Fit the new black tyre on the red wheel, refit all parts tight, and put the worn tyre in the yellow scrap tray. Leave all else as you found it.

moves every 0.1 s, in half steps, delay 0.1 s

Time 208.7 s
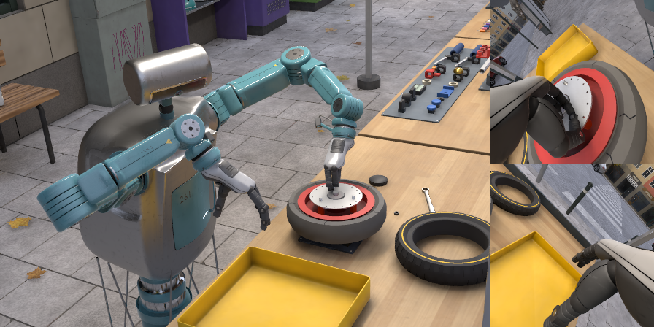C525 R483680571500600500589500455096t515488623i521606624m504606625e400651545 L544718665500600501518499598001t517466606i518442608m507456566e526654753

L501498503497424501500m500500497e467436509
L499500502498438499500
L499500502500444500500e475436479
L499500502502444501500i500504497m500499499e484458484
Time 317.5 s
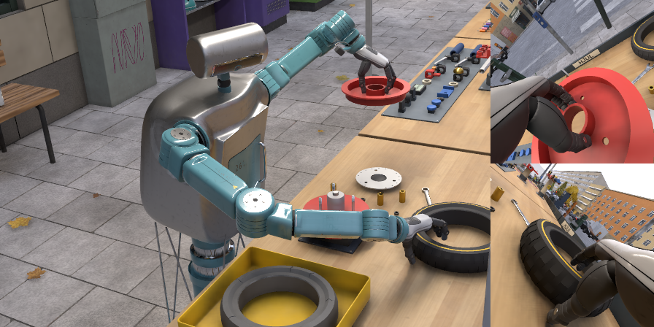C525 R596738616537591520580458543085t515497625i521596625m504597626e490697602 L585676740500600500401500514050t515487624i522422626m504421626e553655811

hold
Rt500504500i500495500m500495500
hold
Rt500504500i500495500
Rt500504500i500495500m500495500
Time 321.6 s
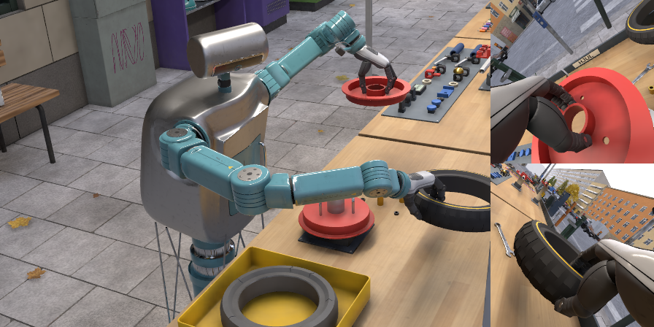C525 R596702616535591520580459544041t513513624i521569626m505569627e489675598 L586676740500600500401500514050t516487624i522421626m504421626e553655812

R457430508505492491500e467480473
R432456511505488491500e449496460
R414472514505484491500e434508454
R401480518505480491500e429514454
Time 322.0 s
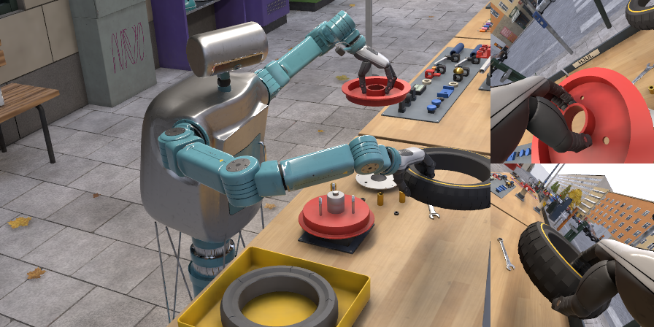C525 R585691618535591522577459549041t518513624i521569626m505568626e479671592 L586676740500600500401500514050t516487624i522421626m504421626e553655812

R398488519505478491500
R398492519505478491500
R398492519507478492500
R396490518506478494500
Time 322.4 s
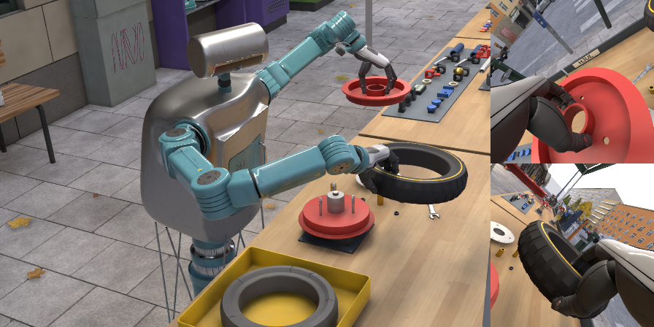C525 R564690622532591527568458560041t517513624i521569626m505568627e463674584 L586676740500600500401500514050t516487624i522421626m504421626e553655811

R399492517506480494500e432508483
R401492518506480494500t501535492
R401492518508480493500
R411492517508480493500
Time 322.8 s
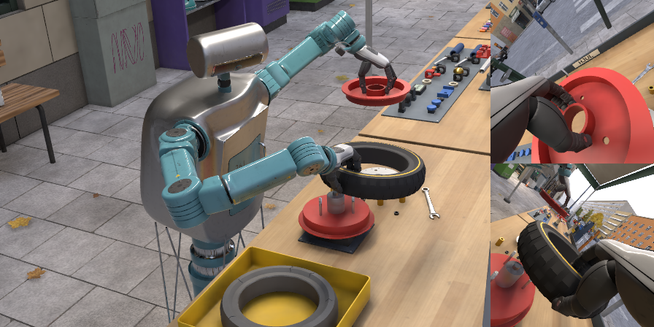C525 R543690626528591530559459570041t516513624i521569626m505568627e448676582 L586676740500600500401500514050t516487624i522421626m504421626e553655811

R426494514507484495500
R449504510507488495500
R469514506
R486516501509496496500t507534493m499484493
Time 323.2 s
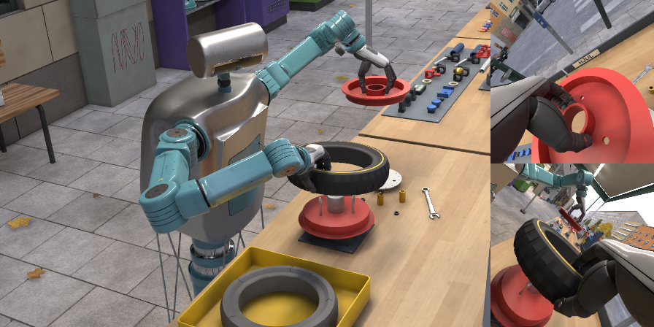C525 R529691629525591533551459575041t512513624i521569626m505569627e439678581 L585676740500600500401500514050t516487624i522421626m504421626e553655811

R494514499
Rt511534492
hold
R499492502509502496500 Lt501470493
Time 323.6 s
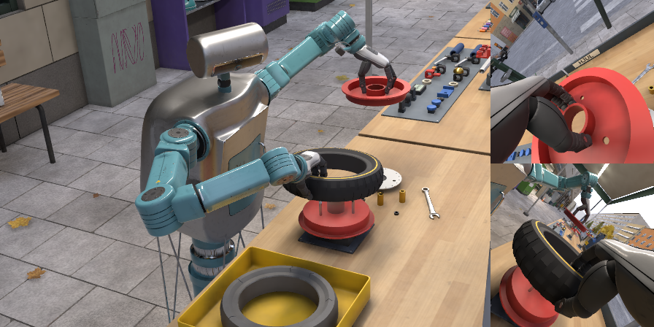C525 R528695629524591534550458576041t514512624i521568626m503568627e438679581 L586676740500600500401500514050t516487624i522421626m504421626e553655811

hold
R497492501509500496500
Rt501536492m501488494
hold
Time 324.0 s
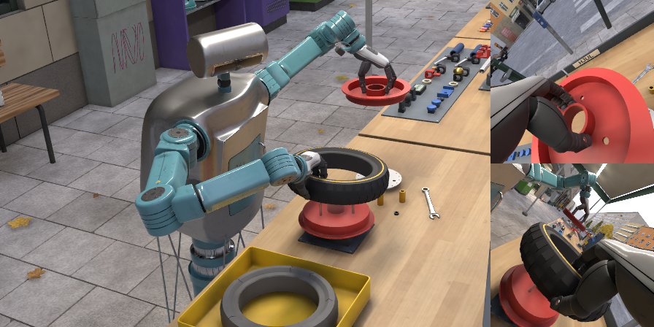C525 R528695629524591534551458575040t520512624i520569626m503566626e438679581 L586676740500600500401500514050t515487624i522422626m504421626e553655811

hold
Rt499536492
hold
R499490502
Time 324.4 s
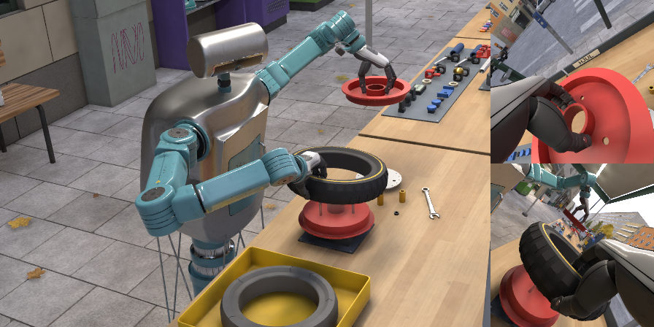C525 R528695629524591535551458575041t518512624i521569626m503567626e438679581 L585676740500600500401500514050t515487624i522422626m504421626e553655811

hold
hold
R497492501
Rt502535492m501486493
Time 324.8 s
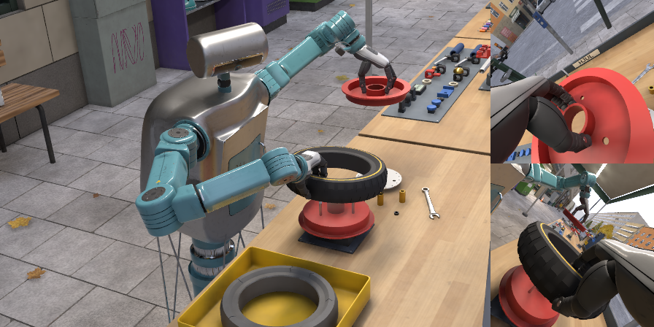C525 R528695630524591535551458575041t516512624i521569626m504568627e439679581 L585676740500600500401500514050t515487624i522422626m504421626e553655811

R496496503
R498502504e497496501
R501514507
R502526513
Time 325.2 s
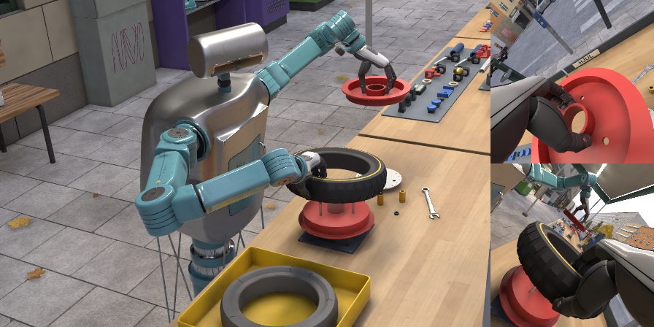C525 R528696630524591535551458575041t516512624i521568626m504568627e438678581 L585676740500600500401500514050t515487624i522422626m504421626e553656811

R504534514
R502534513
R501530507
R498526504
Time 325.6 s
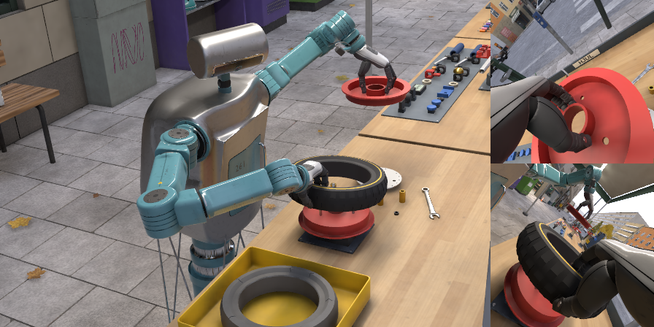C525 R529705633524591535551458575041t515512624i521568626m504568627e439681581 L586676740500600500401500514050t515487624i522422626m504421626e553656811

R497524501
R497524501
R496524500
R496524500
